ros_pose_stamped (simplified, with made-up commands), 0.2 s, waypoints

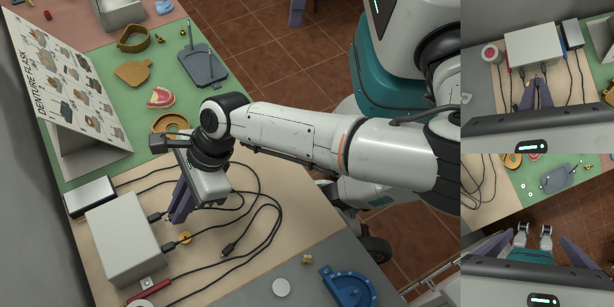R 305 -1 1041, 0 0 -100, 0 -100 0, 128. L 516 393 854, 37 20 -91, 45 -89 -1, 12. Camera 387 670 1501, 5 -54 -84, -100 -6 -2
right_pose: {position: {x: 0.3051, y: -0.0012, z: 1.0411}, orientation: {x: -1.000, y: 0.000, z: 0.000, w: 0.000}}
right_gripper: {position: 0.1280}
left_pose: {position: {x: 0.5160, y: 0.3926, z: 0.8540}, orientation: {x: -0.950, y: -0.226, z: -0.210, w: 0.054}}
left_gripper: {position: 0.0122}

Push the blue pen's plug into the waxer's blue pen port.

right_pose: {position: {x: 0.3053, y: -0.0011, z: 1.0410}, orientation: {x: -1.000, y: 0.001, z: 0.000, w: 0.000}}
left_pose: {position: {x: 0.5241, y: 0.4053, z: 0.8420}, orientation: {x: -0.941, y: -0.259, z: -0.208, w: 0.062}}
left_gripper: {position: 0.0001}
